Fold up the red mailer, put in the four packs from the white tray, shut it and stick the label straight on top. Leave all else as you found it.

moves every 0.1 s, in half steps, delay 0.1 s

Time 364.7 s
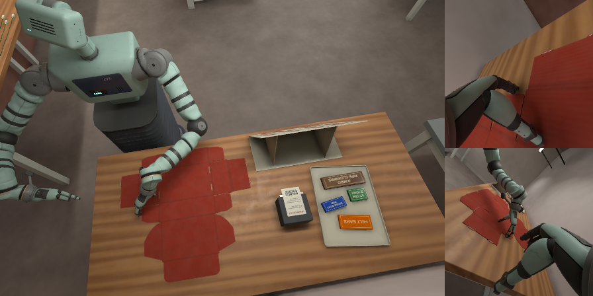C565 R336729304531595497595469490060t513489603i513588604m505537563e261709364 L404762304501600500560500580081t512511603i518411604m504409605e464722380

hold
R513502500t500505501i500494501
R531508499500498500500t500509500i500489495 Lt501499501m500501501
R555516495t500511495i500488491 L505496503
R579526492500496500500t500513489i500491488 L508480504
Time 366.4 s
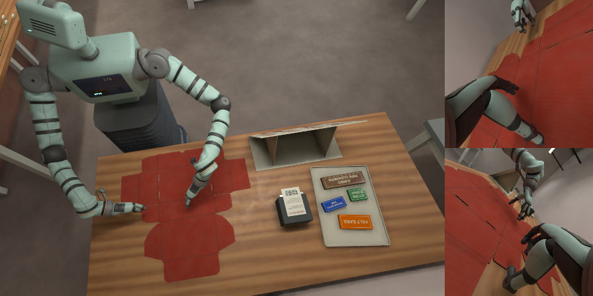C565 R401756296531595500595469500031t512509591i513570592m505537562e314718347 L461756312501600501560498580081t513511603i518411604m503411606e490710399

R509540501500500500500 L516538505
R498526501 L503526501
R505512503 L499518503m500499500
R520508504
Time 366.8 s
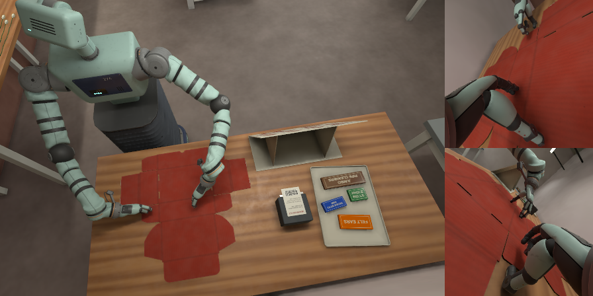C565 R403763296531595500595469500031t512510591i513570592m505537562e321719349 L465762312501600500560500580081t513511603i518411604m504411604e489712401

R524506503 Lm500500501
R515502500t501499500
R509496501 Lm500500502
R507488502t501501500
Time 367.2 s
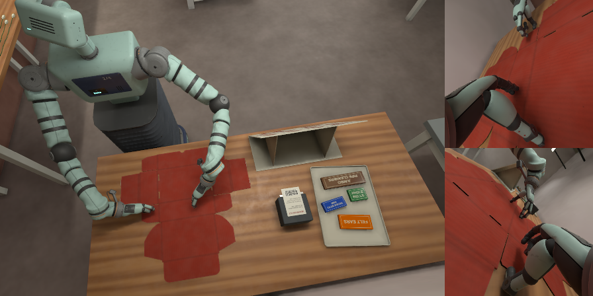C565 R406763297530595500595470500034t512507591i513570592m505537562e325718348 L465762312501600499560501580081t513511603i518411604m504411604e489713401

R509476501501500502500
R513466502499500511500t501503499
R520462504499500517500t501504499 Lm499498502
R527462506501500523500t501505499
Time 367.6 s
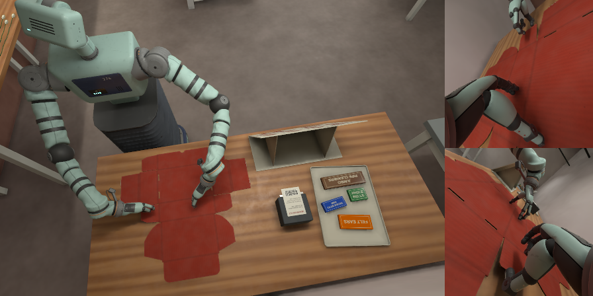C565 R407758297525597500597475500035t512506592i513570592m505537562e324716347 L465762312500600498560501580081t513511603i518411604m504411605e489713402

R513478502501500508500t501505499
R480508498500500479500t502506498 Lm499497502
R465534496501500470500t501505498
R474546496 Lm499498501
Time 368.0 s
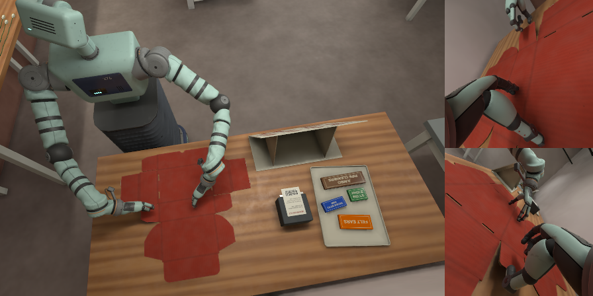C565 R406757297527596500596473501030t514511591i513570592m505537562e323715346 L465762312500600498560502580081t513511603i518411604m504410606e489713402

R489538497501500496500t499498501
Rt499497501
R500502500 Lm498498501
hold
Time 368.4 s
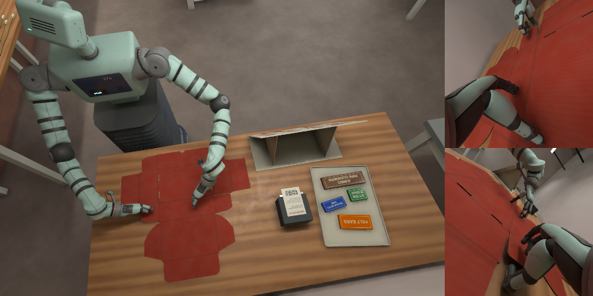C565 R404763297531595500595469501031t513510591i513570592m505537562e323719349 L465762312500600498560502580081t513511603i518411604m504410605e489713402

Rt500499500
hold
hold
R499498496t500499500 Lm498498500
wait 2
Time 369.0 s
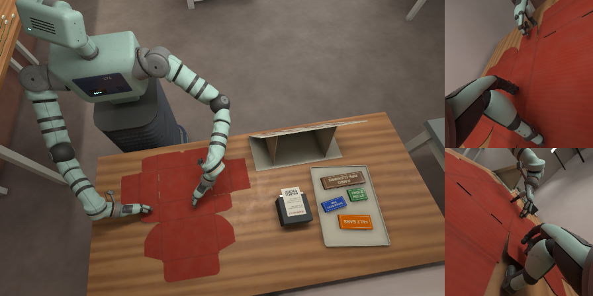C565 R404763296531595500595469501032t513509591i513570592m505537562e323719349 L465762312500600498560502580081t513511603i518411604m504410605e489713402

hold
R515500500 Lm497497501
R527498498499500498500 Lt499499500
R522480497499504492500
R515460500501508483500
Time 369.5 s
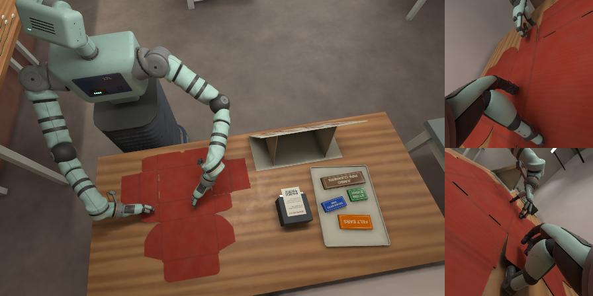C565 R407763296531595500595469501032t513508591i513570592m505537562e326718348 L465762312500600498560501580081t513511603i518411604m503410605e489713402

R513450502502506472500
R518448503499502465500t500501500
R526454504499500463500
R535462506498502467500 Lm498497502
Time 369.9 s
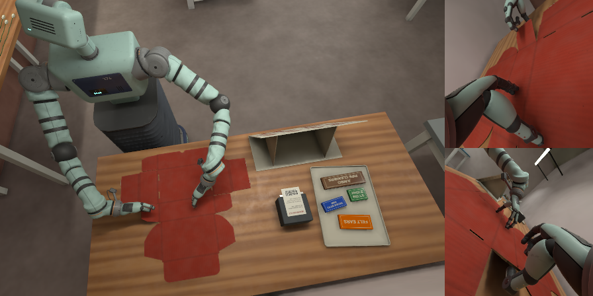C565 R411753296549587498587451497032t512508591i513570592m505537562e323721351 L465762312500600498560501580081t512510603i518411604m503411605e489713402

R545476505500512481500
R554488504501520496500
R560504504502524512500
R559518502503526522500
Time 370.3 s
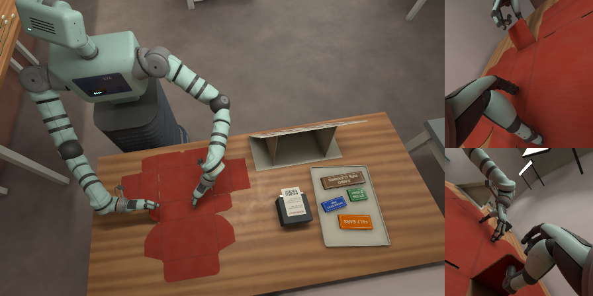C565 R421747297561579493579439491032t512509591i513570592m505537562e329723354 L465762312500600498560501580081t512510603i518411604m503411606e489713402

R553530502506526525500 Lm498497500
R546538498506528525500t501500500
R535540497508526525500e542468493 Lm497496500
R527540498507524523500e542464493
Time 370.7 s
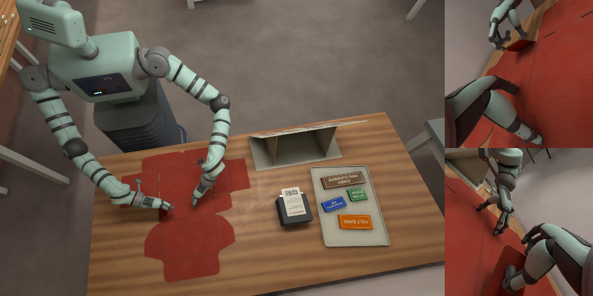C565 R432753297544589486585454472031t513509591i513570592m505537562e337719353 L465762312500600498560502580081t512510603i518411604m504410606e489713402

R518538496505518517500e541468497
R511530496504510513500e539472503
R503516497e524482503
Re511496503 Lm498497500
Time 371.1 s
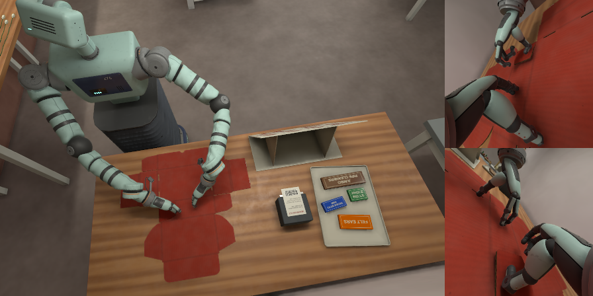C565 R436760297529595486585468459031t513509591i513570592m505537562e346711352 L465762313500600498560501580081t512510603i518411604m503410605e489713402

hold
R501514497502500499500t500499500
Rt500498500 Lm499497500
R499514498499500498500
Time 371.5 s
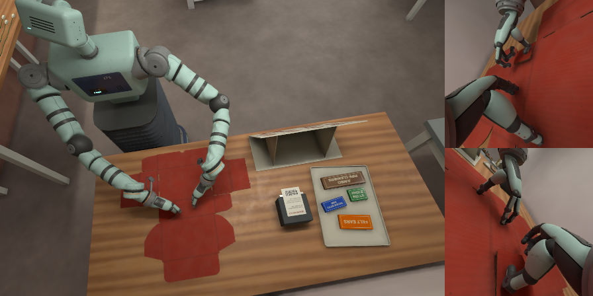C565 R436761297527595487586470459031t513510591i513570592m505537562e347709352 L465762313500600498560501580081t512510603i518411604m502410605e489713402

Lm500498500
R499514498 Lm500498501
Rt501498501 Lt500501500
hold
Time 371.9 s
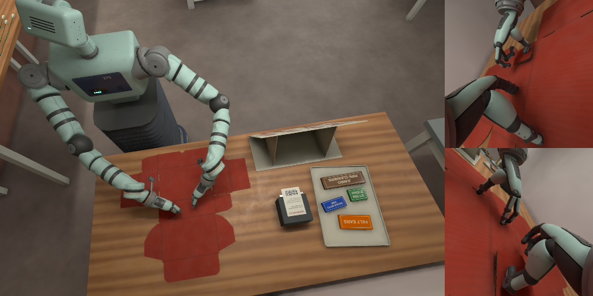C565 R437761297527595487586470458032t513509591i513570592m505537562e347709352 L465762313500600498560501580081t512510603i518411604m503410605e489713402

R497510499 Lm500499501
R482488497499496498500e459510482
R461462502499490498500e422510464
R435436520501482497500e389512462 Lt500499500
R412428540501476497500e376516472 L494512502m498498502
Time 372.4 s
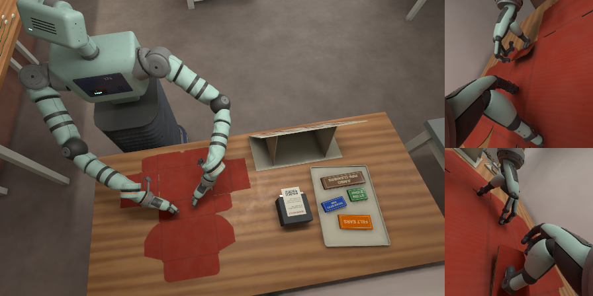C565 R433757297527595487587470461033t513508592i513570592m505537562e339711348 L466762312500600498560502580081t513511603i518411604m505410604e489713402

R404444562499472498500t499501500e375522489 L489498504508498498500m497498502
R403468579502472499500 L480480504509494501500
R398484583502474499500 L461470504510482512500
R391490579502478499500 L442468508512470524500m501501499
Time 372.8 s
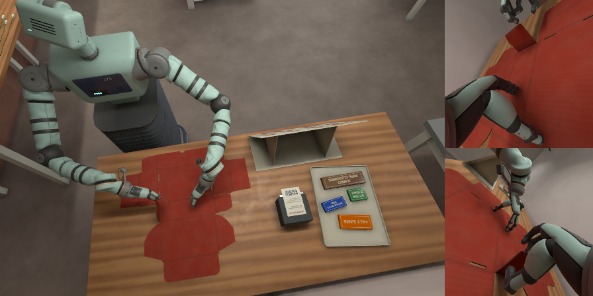C565 R414746309530595492592469478032t513508592i513570592m505537562e312715345 L463760312499600501558500581081t513510603i518411604m502409606e490712402

R383492566502482499500 L433480513512462530500m501502499
R376496554500486500500 L433492513512458532500
R373500542501488502500 L434500510511458534500
R370500535503490501500 L432504509511460534500
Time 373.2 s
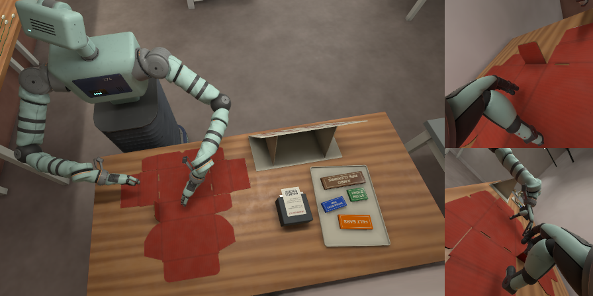C565 R389745324531595495594468489032t513509592i513570592m505537562e285716351 L449756314478597506534502594081t513510603i518411604m503410606e490713403

R372500532502492499500 L415510502508472525500
R372500532502492499500 L401516493504486511500e452546475
R372500532501492502500e408462573 L415512491501494504500
R374500532501492502500 L441504493501498502500
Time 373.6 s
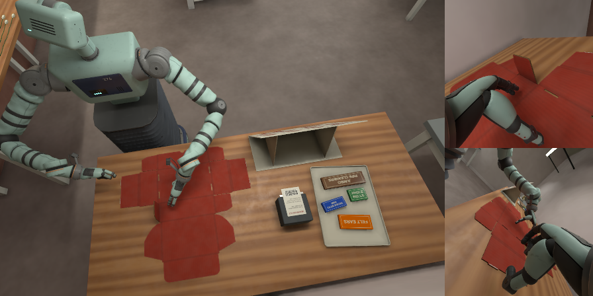C565 R361745331532595498595468494032t513509592i513570592m505537562e261708364 L430759315459591505513500599081t513510603i518411604m503410606e483721402

R388500529500492500500 L461500496
R405498526500494500500 L468498498
R433498519 L452498494
R459498511500496500500 L432498490
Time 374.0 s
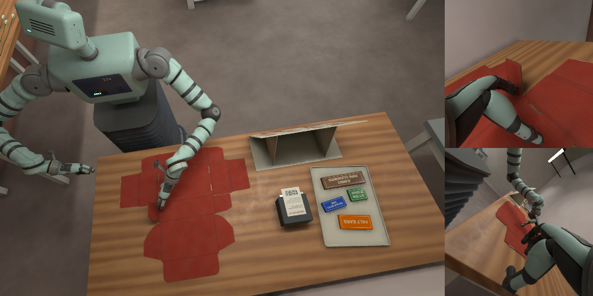C565 R337746337531595499595469498032t513509592i513570592m505537562e245699381 L420760313458591505512500599081t513510603i517411604m503410606e478725398

R478500505 L418498486
L410498487
L408500487m501500500
L408498487
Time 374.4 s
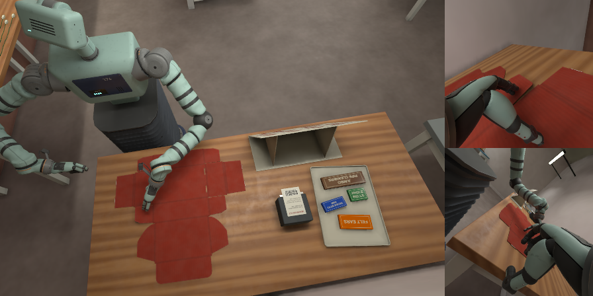C565 R331746338532595500595468500032t513509592i513570592m505537562e243697384 L402759310458591505512500599081t513510603i518411604m503410605e467729391

R501496504 L408496487
L410496487
L412498488
L417498489
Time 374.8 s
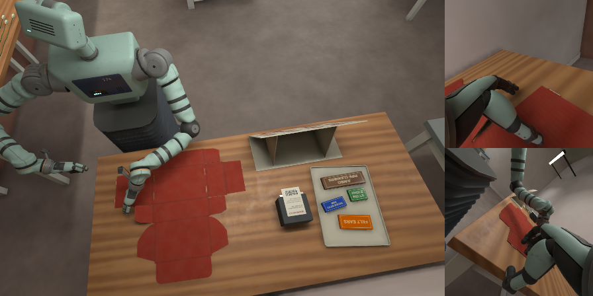C565 R331746339531595500595469500032t513509592i513570592m505537562e243697385 L381760307459591505512499599081t513510603i518411604m504410605e452731382

L428496491
L443496493e457488476
L461496496e473486481
L480494498
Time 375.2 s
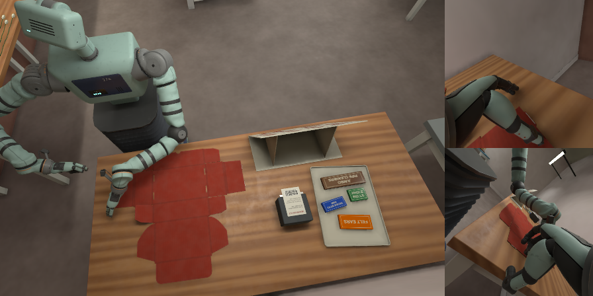C565 R331746339531595500595469500032t513509592i513570592m505537562e243697384 L365760304459591505512499599081t513510603i518411604m504410605e440730377

L505476503
L525456507
L525464507
hold
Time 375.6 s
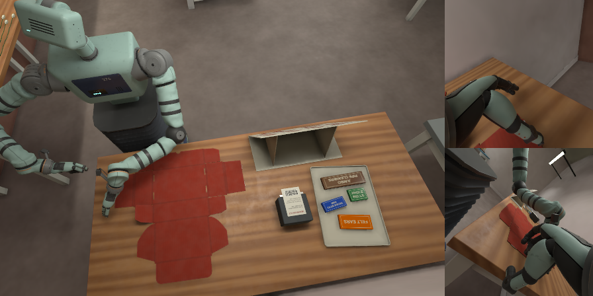C565 R331746339532595500595468500032t513509592i513570592m505537562e243697384 L365755304459591505512500599081t513510603i518411604m504410605e440728375

hold
hold
hold
hold
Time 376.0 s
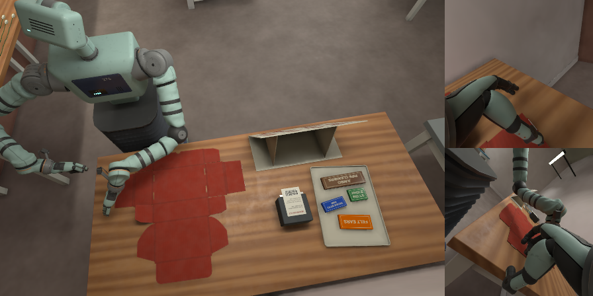C565 R331746339532595500595468500032t513509592i513570592m505537562e243697385 L366754305458591505512500599081t513510603i518411604m504410605e441728375

R503496503 L503494503
R504494505
R504496505 L503496503
hold
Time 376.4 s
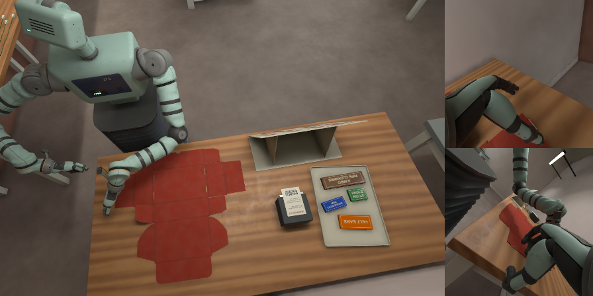C565 R331746339531595500595469500032t513509592i513570592m505537562e243697385 L366753305458591505512500599081t513510603i518411604m504410605e441728375

hold
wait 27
L508496504496506495500t500491501i500503501m500504500
L514494506492514488500t500485501i500509501m500509500
L524494509488524481500t500484501i500511501m500512500
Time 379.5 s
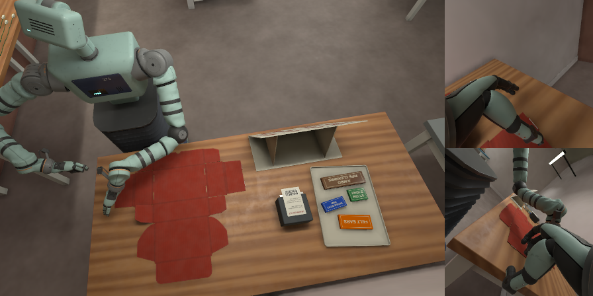C565 R331746339532595500595468500032t513509592i513570592m505537562e243697385 L367753305460592505514501599081t513508603i518412604m504411605e442728375

L531492513483532474500t500486500i500512500m500512500
L534492514480534471500t500487500i500510500m500512500
L536494514480536471500t500487500i500511500m500512500
L536494514482536470500t500494500i500511500m500512500
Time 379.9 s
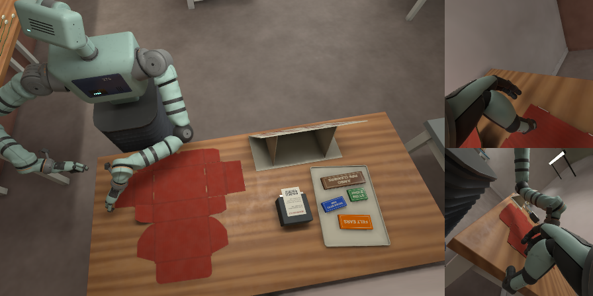C565 R331746339532595500595468500032t513509592i513570592m505537562e243697385 L373752307478598500536508593051t513489604i518426606m504426605e449724374

L536494514482536470500t500496500i500511500m500511500
L536494516480536471500t500497500i500505500m500505500
L536494516480536469500i500504500m500504500
L536494516482536468500t500496499i500505499m500502499
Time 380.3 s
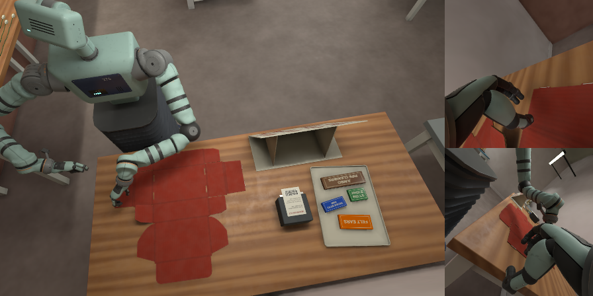C565 R331746339532595500595468500032t513509592i513570592m505537562e243697385 L382752309500599488562510578030t513482604i518439606m504439605e458720374

L536496516482536470500t500499500i500502500m500501500
R501496502 L536496516482536470500t500496499i500504499m500502499
L536496516480536471500t500501500i500499500m500500501
L539498517480536471500
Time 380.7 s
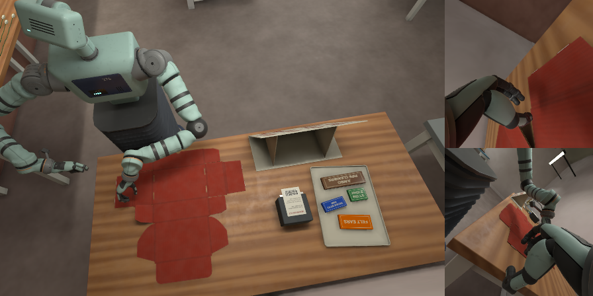C565 R331746339532595500595468500032t513509592i513570592m505537562e243697385 L391751312517594470583503556025t513479604i518442605m504441605e466714374

L539498517482536470500m500499500
L538496515482536468500t500501501
L538498515480536469500
L539500511480536471500
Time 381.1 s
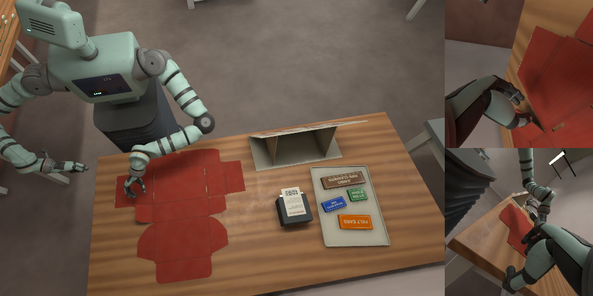C565 R331746339532595500595468500032t513509592i513570592m505537562e243697385 L399751314527582450594489531026t513480604i518441605m504441605e474709377

L537504503476532472500
L528518476472524479500
L520530450471516488500t500496500i500502500m500502500
L511526442477508495500t500494500i500508500m500508500
